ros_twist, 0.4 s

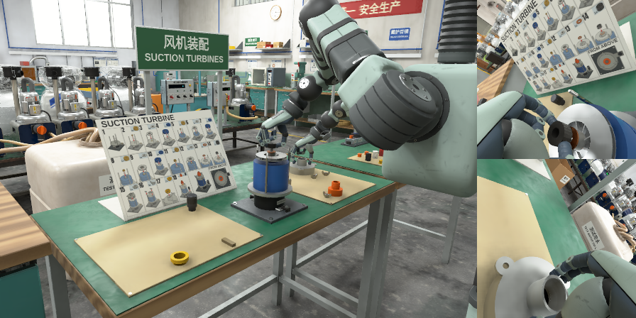R 657 -367 43, 0 0 -100, 87 48 0, 49, tips 13 8 105, 20 70 105, 5 70 105, -8 33 55. L 496 9 183, 0 0 -100, -70 -71 0, 10, tips 14 -23 91, 15 -54 92, 6 -38 52, -9 -35 47. Base. Camera -164 769 416, 70 -67 -26, -69 -73 1

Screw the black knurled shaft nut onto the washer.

right_twist: {linear: {x: 0.000, y: 0.000, z: 0.000}, angular: {x: 0.00, y: 0.00, z: 0.00}}
right_gripper: {position: 0.050}
right_thumb: {thumb_x: 0.000, thumb_y: 0.000, thumb_z: 0.000}
right_index: {index_x: 0.000, index_y: 0.000, index_z: 0.000}
right_middle: {middle_x: 0.000, middle_y: 0.000, middle_z: 0.000}
right_ring: {ring_x: 0.000, ring_y: 0.000, ring_z: 0.000}
left_twist: {linear: {x: 0.000, y: 0.001, z: -0.010}, angular: {x: 0.00, y: 0.00, z: 0.00}}
left_gripper: {position: 0.000}
left_thumb: {thumb_x: 0.000, thumb_y: 0.000, thumb_z: 0.000}
left_index: {index_x: 0.000, index_y: 0.000, index_z: 0.000}
left_middle: {middle_x: 0.000, middle_y: 0.000, middle_z: 0.000}
left_ring: {ring_x: 0.000, ring_y: 0.000, ring_z: 0.000}
cmd_vel: {linear: {x: 0.000, y: 0.000}, angular: {z: 0.000}}
